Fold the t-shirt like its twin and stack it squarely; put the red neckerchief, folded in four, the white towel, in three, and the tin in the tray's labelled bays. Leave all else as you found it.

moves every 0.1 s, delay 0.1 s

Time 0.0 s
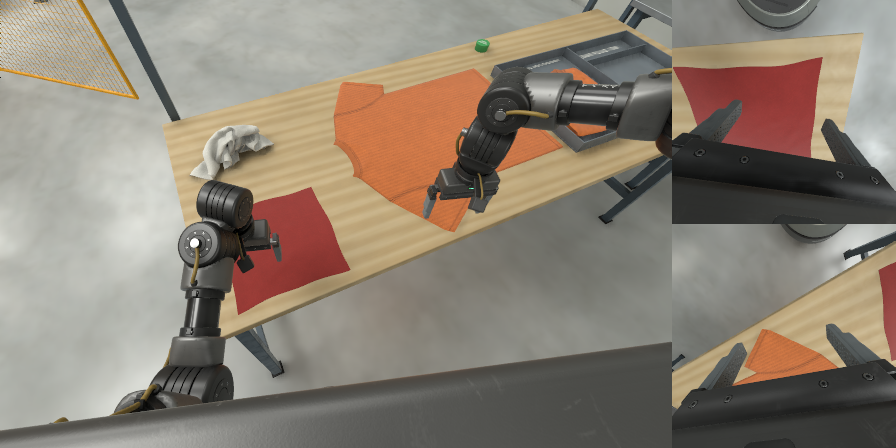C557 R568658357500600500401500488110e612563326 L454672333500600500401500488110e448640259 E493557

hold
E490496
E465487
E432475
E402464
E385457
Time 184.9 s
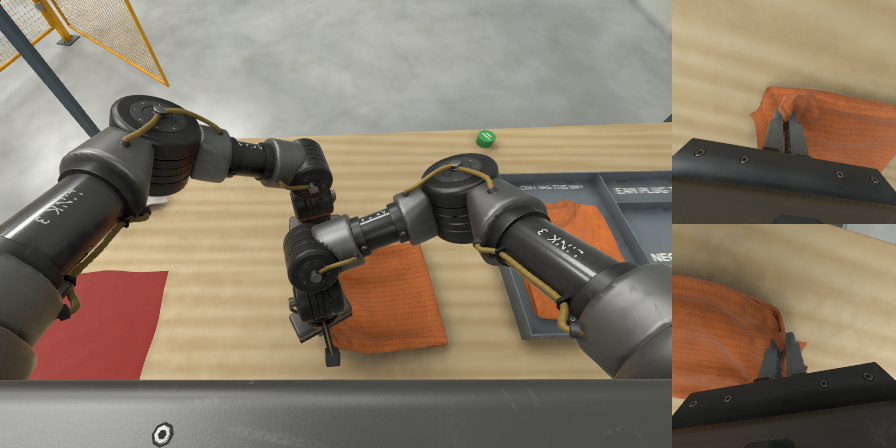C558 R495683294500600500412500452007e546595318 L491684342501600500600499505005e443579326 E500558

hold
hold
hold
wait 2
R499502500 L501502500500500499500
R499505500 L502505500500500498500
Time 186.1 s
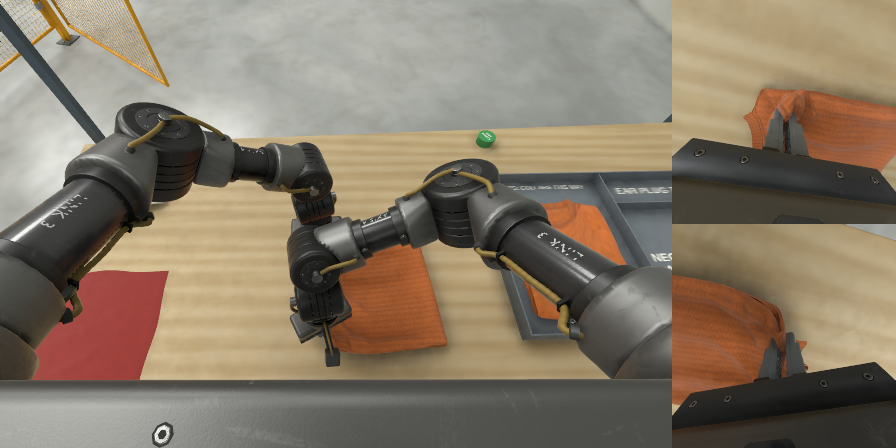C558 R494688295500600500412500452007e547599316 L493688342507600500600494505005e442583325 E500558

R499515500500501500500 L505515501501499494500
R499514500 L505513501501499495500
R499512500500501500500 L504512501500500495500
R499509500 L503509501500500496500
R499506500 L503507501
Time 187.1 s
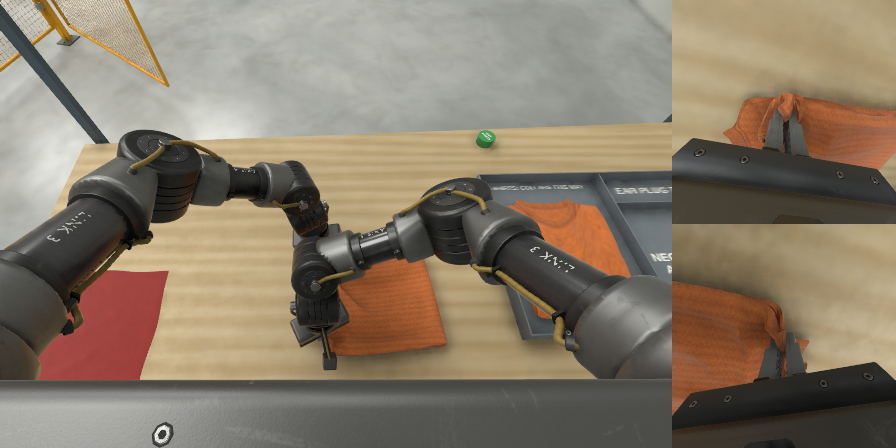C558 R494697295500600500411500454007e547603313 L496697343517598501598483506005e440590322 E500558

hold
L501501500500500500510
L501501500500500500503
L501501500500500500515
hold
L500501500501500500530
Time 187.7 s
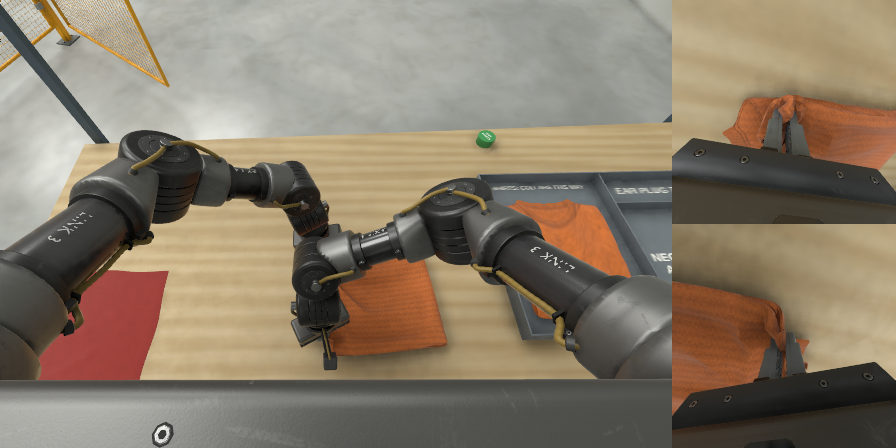C558 R494697295500600500411500454007e547603313 L496697343517598501598483506025e440590322 E500558

L499501500
L497501499500501500513
L493500500500503500500
L489500501501504500510
L487500501501504500500
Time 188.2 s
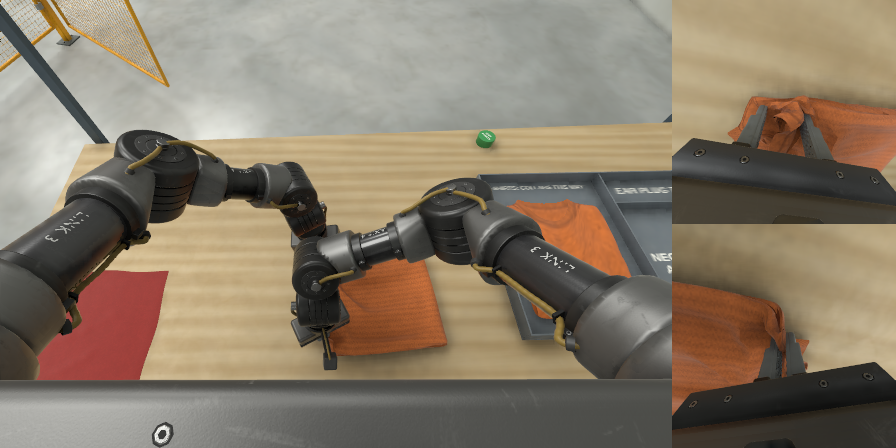C558 R494697295500600500411500454007e547603313 L493697343517598501598483501055e437589322 E500558

L487499500501504500505
L489497500501505501500
L492494501501505501500
L496491501500506501500
L498488501501507501500
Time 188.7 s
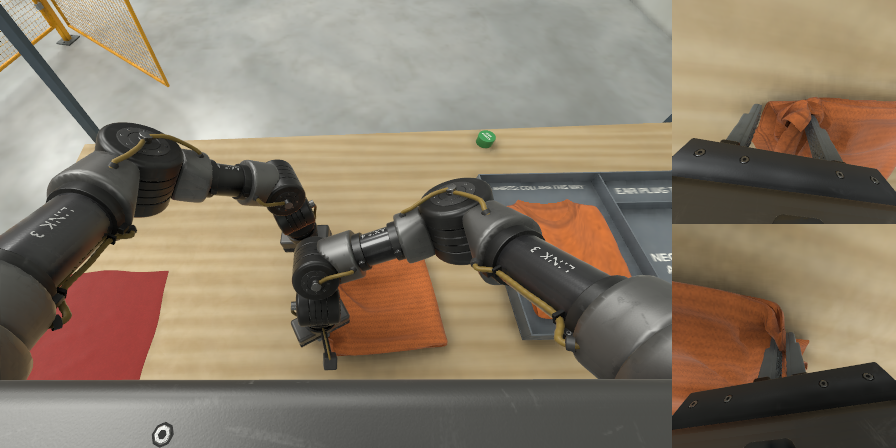C558 R494697295500600500411500454007e547603313 L488695343517599501598484493060e433586324 E500558

L500487501501507502500
L499488501501506502500e504486505
L500489502500506501500
L500490501500505501500
L500492501501504501500
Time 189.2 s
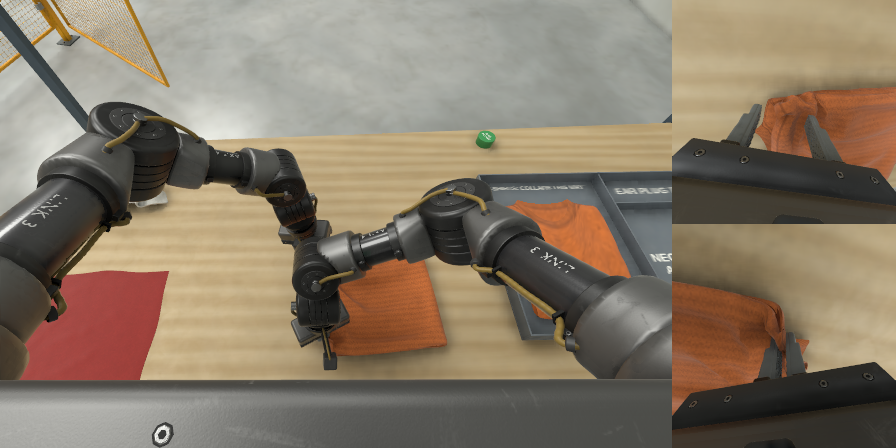C558 R494697295500600500411500454007e547603313 L488689344514599501597486482060e434580326 E500558

L500495500
L500497500500501500500
hold
hold
hold
L500503499
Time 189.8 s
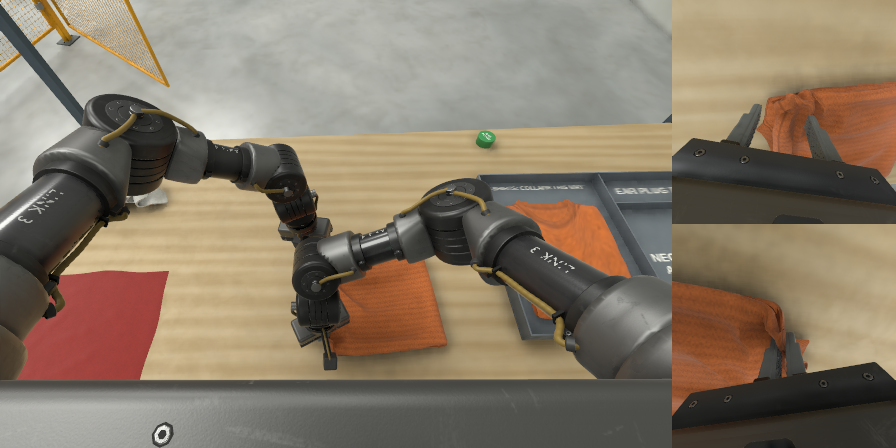C558 R494697295500600500411500454007e547603313 L488687344514599501597487479060e434579326 E500558

L499505498
L499508496499499500500
L499510495498498500497
L499514493497498500500
L498515494
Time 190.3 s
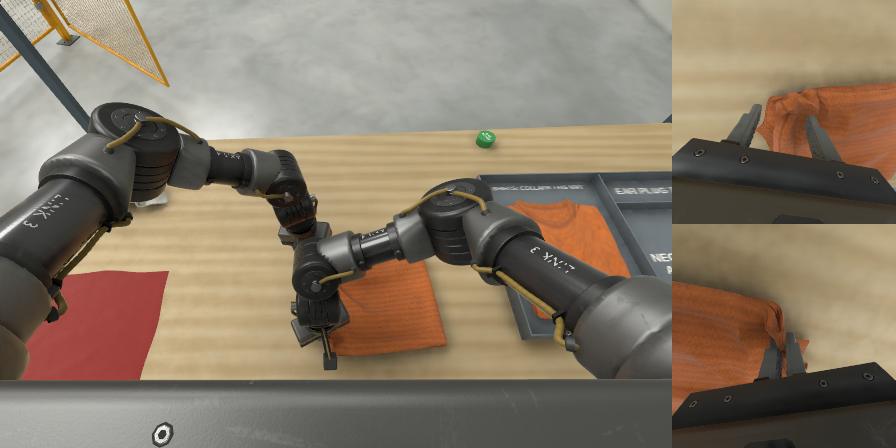C558 R494697295500600500411500454007e547603313 L488693342514599498597486482057e435583325 E500558

L499515495499499500500
L500513497
L501510499
L501507500
hold
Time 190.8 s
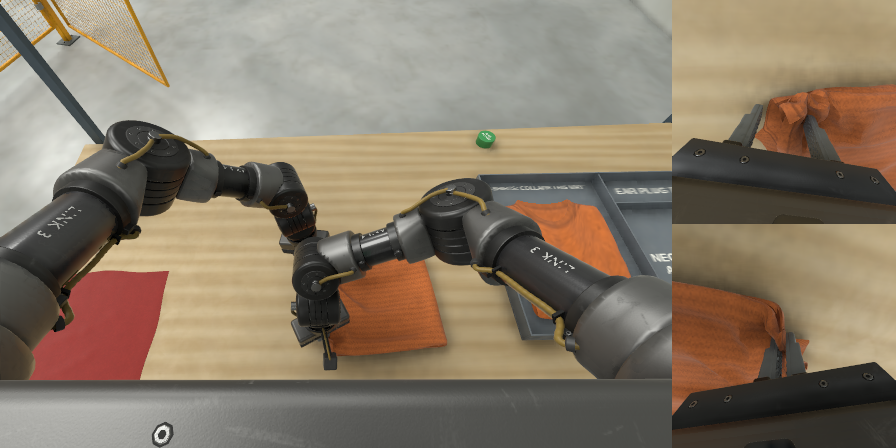C558 R494697295500600500411500454007e547603313 L488698341514599498597486483057e436587323 E500558

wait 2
L500500500
hold
L500501500
L501502500
L501503500
L500503500
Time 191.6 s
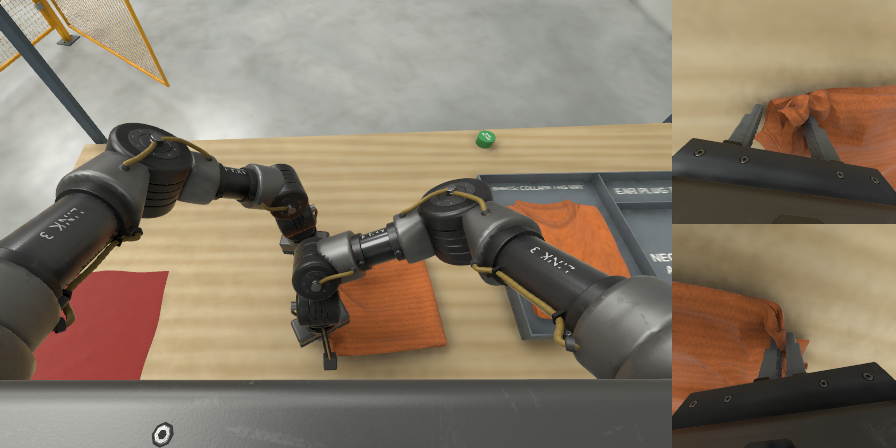C558 R494697295500600500411500454007e547603313 L488699341514599498597486483057e437588323 E500558

L500503500
hold
L501502499
L501503500
hold
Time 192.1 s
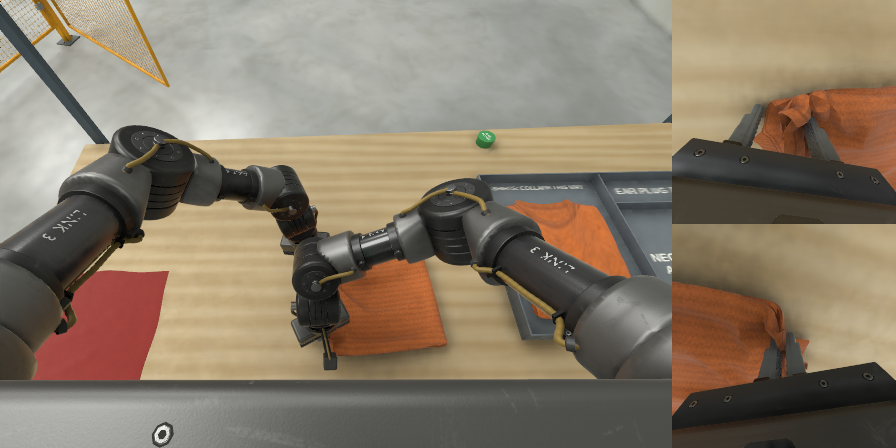C558 R494697295500600500411500454007e547603313 L488700341514599498597486483057e437589323 E500558

L500503500
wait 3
L500504500
hold
hold
L501504499499500500495
L502504499499500499500
L504504499499500498489
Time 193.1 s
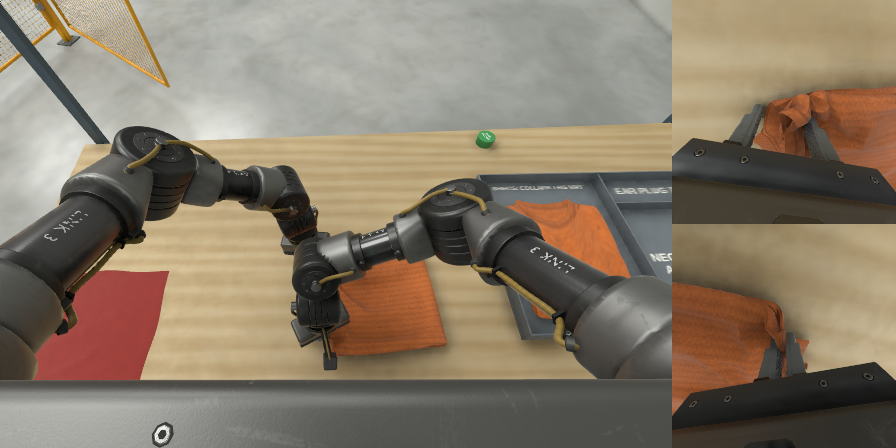C558 R494697295500600500411500454007e547603313 L488700341514599497598486483057e438589323 E500558

L505504499500500497500
R500500500 L504503499500500497490
L505503499499500497490
L503503499499500497496
L504504498499500496500
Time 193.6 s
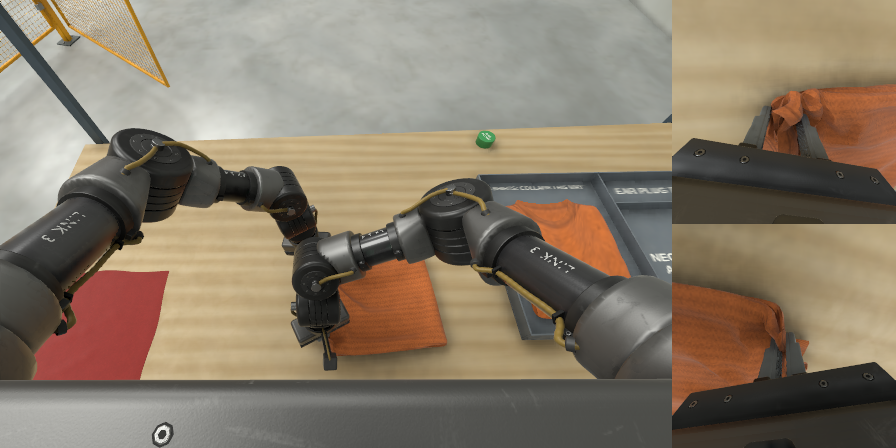C558 R494697295500600500411500454007e547603313 L490700341520598497597480483037e436589323 E500558

L505504498499500495490
L504503499499500495500
L504503499499500494490
L506503499499500493490
L503503499498500493494
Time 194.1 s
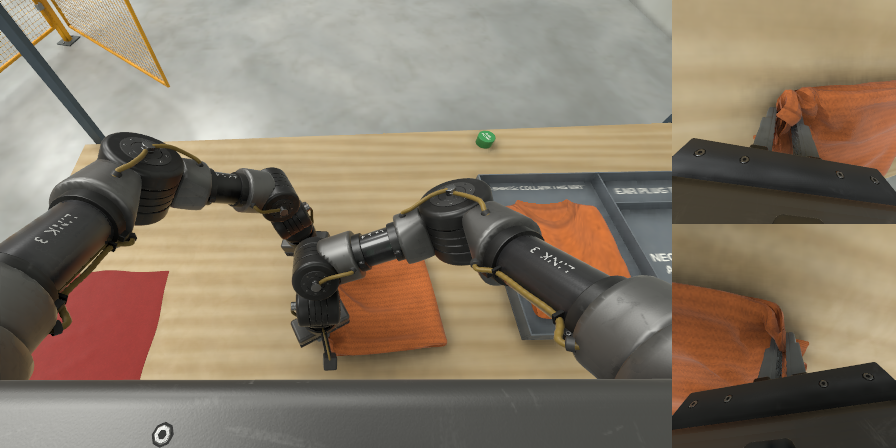C558 R494697295500600500411500454007e547603313 L492700341528596495594471484020e431591322 E500558

L504503498498500493500
L504503498499500494490
L504503499
L503503499500500500493
L503503500500500500493
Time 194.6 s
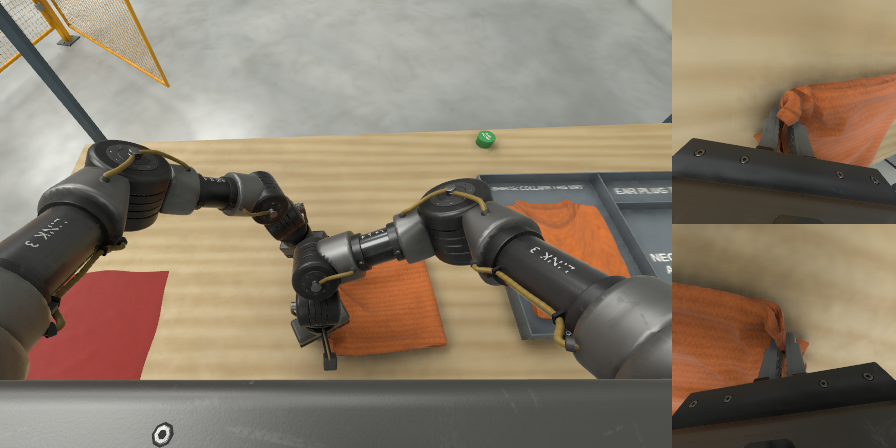C558 R494697295500600500411500454007e547603313 L494699340537593494591463484011e428592321 E500558

L501504500500500500494
L500504500500500500495
L500504500500500501495
hold
hold
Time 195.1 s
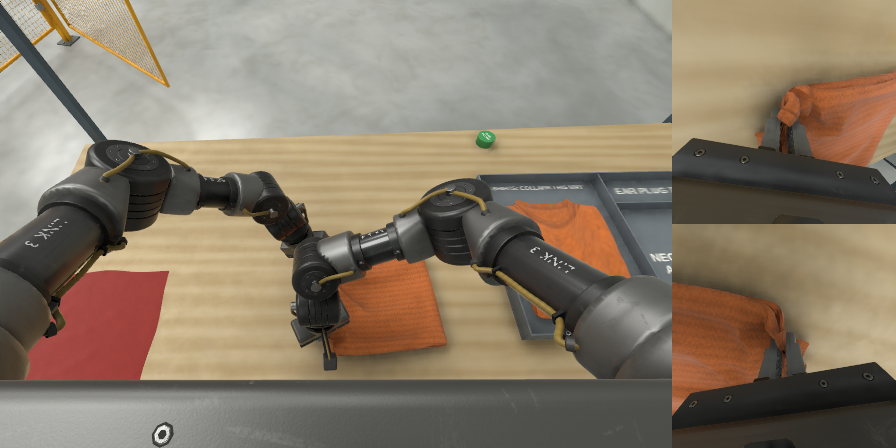C558 R494697295500600500411500454007e547603313 L494699340537593494591463484010e428592321 E500558

hold
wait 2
R501499501 L501502500500500502500
R501497501 L501500501500500503500
R502494500 L502497501500499505500
R503492500 L502494501501498507500
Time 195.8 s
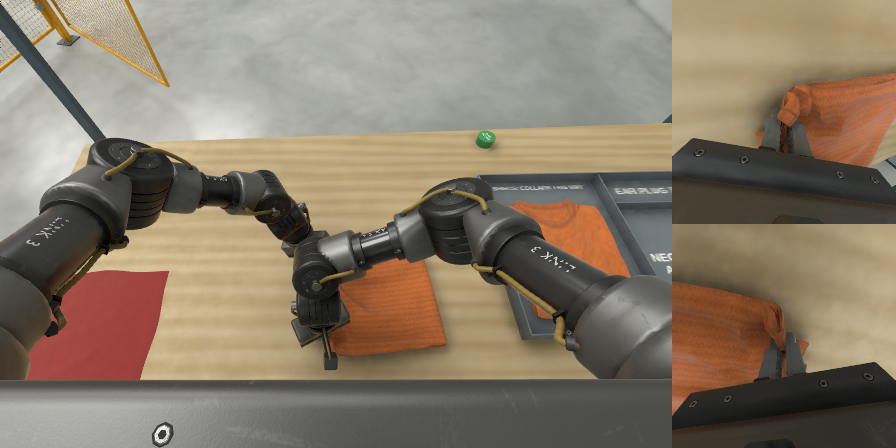C558 R494696295500600500411500454007e547602314 L494698340535594494592465484010e430591322 E500558

R504490500e501492506 L503490502502498509500
R504489500500499500500 L504488502502498510500
R504487500 L503486502501498511500
R505487500500499500500 L503485501501497511500
R505488500 L503485502501497511500
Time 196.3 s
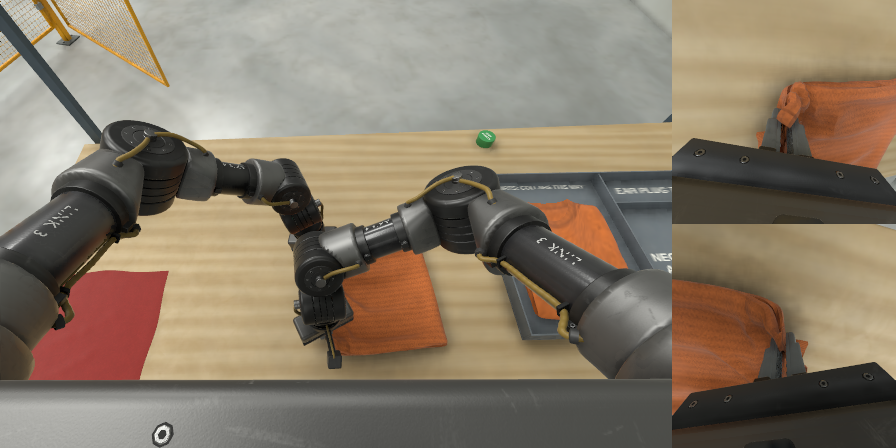C558 R496690295499600500412500453007e549598316 L496692341519598497597481487009e439585324 E500558

R504488499500499500500 L504486501501498510500
R504489499 L503487501501498509500
R503491500 L502489501502498508500
R502493500e498492504 L501491502501499506500
R501495499499499499500e496491504 L501494501500499504500
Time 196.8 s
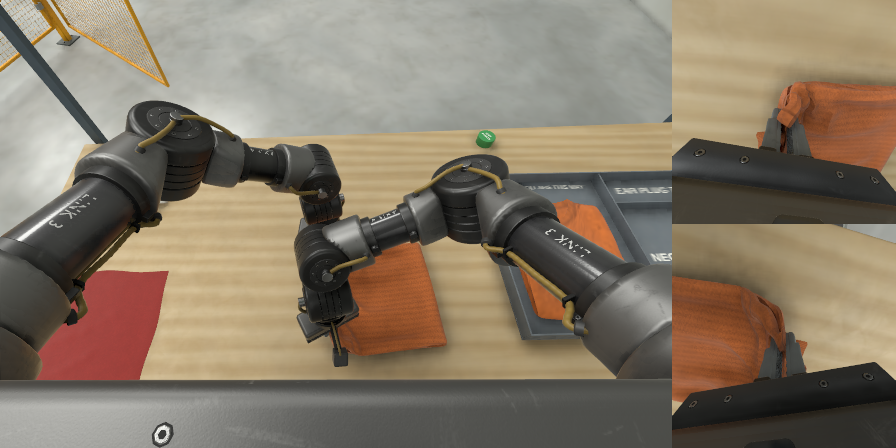C558 R498684295499600500412500452007e550595319 L497685341502600500600498491009e449580325 E500558

Re497494502 L500497500500499503500
hold
hold
hold
hold
R500500500
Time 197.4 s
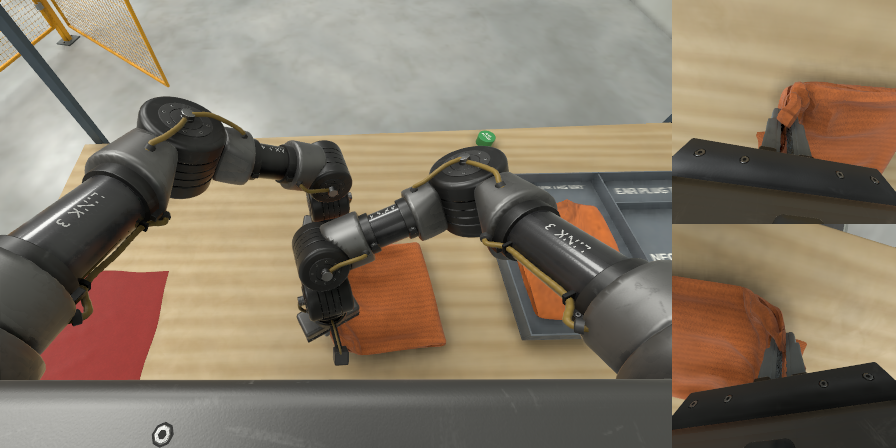C558 R498684295500600500412500452007e549594319 L497685341500600499600500492009e451579325 E500558

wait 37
R502496500500498500500 L500496500
R504491501500496500500 L500491501501498500500
R505486502500494500500e501484508 L501486501501496500500
R507483502500493500500e499475511 L501482502500496500500
R508478503500491500500e501472512 L501476502500495500500
